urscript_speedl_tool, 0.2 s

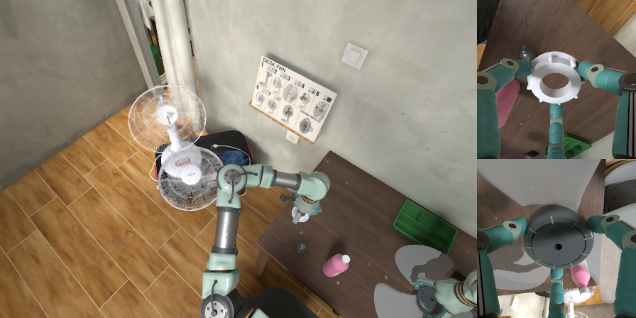R 616 951 82, 0 100 1, -99 0 -15, 73, tips 0 -43 146, 40 24 146, -37 22 146. L 254 1011 398, 0 100 1, -41 -1 91, 60, tips 0 36 146, 33 -20 146, -34 -20 146. Base. Camera 1949, 0 84 54, 100 0 0

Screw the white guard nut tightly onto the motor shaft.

speedl(in_tool([-0.027, 0.019, -0.007, 0.02, 0.03, 0.00]), a=5) # right
rq_move(151) # right
set_thumb([0.000, 0.000, 0.000]) # right
set_index([0.000, 0.000, 0.000]) # right
set_middle([0.000, 0.000, 0.000]) # right
speedl(in_tool([0.010, 0.029, 0.009, 0.03, -0.01, 0.00]), a=5) # left
rq_move(174) # left
set_thumb([0.000, 0.000, 0.000]) # left
set_index([0.000, 0.000, 0.000]) # left
set_middle([0.000, 0.000, 0.000]) # left
set_base([0.013, 0.159, -0.03])
